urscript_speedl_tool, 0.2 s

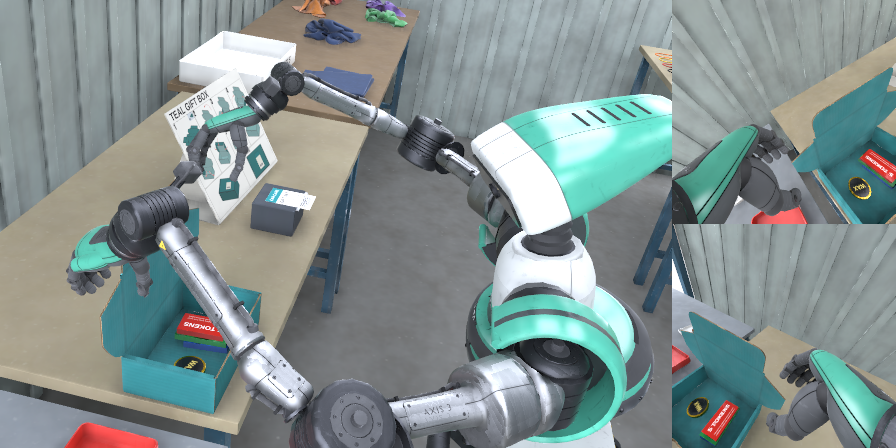R -157 581 1158, -6 92 -39, -100 -4 5, 52, tips 15 13 124, 21 80 125, 4 81 125, -12 81 121, -27 83 109. L -235 590 795, 11 95 28, 93 0 -36, 52, tips 15 -14 124, 21 -81 125, 4 -81 125, -12 -81 122, -27 -83 109. Base. Camera 1683, 6 50 86, 99 -12 0

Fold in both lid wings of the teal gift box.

speedl(in_tool([-0.038, 0.065, 0.074, -0.20, -0.06, 0.65]), a=5) # right
rq_move(117) # right
set_thumb([0.000, 0.000, 0.000]) # right
set_index([0.000, 0.000, 0.000]) # right
set_middle([0.000, 0.000, 0.000]) # right
set_ring([0.000, 0.000, 0.000]) # right
set_little([0.000, 0.000, 0.000]) # right
speedl(in_tool([0.005, -0.065, 0.071, 0.24, 0.15, -0.63]), a=5) # left
rq_move(117) # left
set_thumb([0.000, 0.000, 0.000]) # left
set_index([0.000, 0.000, 0.000]) # left
set_middle([0.000, 0.000, 0.000]) # left
set_ring([0.000, 0.000, 0.000]) # left
set_little([0.000, 0.000, 0.000]) # left
set_base([0.000, 0.000, 0.00])
